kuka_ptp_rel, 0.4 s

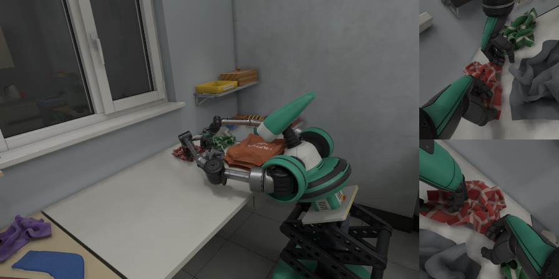R joints 130 19 -92 60 74 -73 47, 782 -89 796, -4 0 -100, 100 -6 -4, 25, tips 15 27 124, 21 67 125, 4 67 125, -12 67 122, -28 69 109. L joints 117 17 -66 48 89 -65 -24, 795 48 798, 9 -9 -99, -63 77 -12, 29, tips 15 -25 124, 21 -69 125, 4 -69 125, -12 -70 121, -28 -71 109. Torso joints 23. Base. Camera -232 1096 1442, 60 -72 -35, -79 -61 -9

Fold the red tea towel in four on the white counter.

R: PTP_REL {A1 0.04, A2 0.09, A3 0.00, A4 0.18, A5 -0.02, A6 -0.03, A7 0.09}
R: GRIP(25.4)
L: PTP_REL {A1 -0.01, A2 0.12, A3 -0.01, A4 0.24, A5 -0.03, A6 0.00, A7 0.13}
L: GRIP(11.0)
L: SET_thumb({thumb_x 0.7, thumb_y -17.2, thumb_z -4.1})
L: SET_index({index_x 0.0, index_y 8.4, index_z -2.1})
L: SET_middle({middle_x 0.0, middle_y 3.4, middle_z -1.2})
L: SET_ring({ring_x 0.0, ring_y 5.6, ring_z 0.1})
L: SET_little({little_x 0.0, little_y 5.2, little_z 0.0})
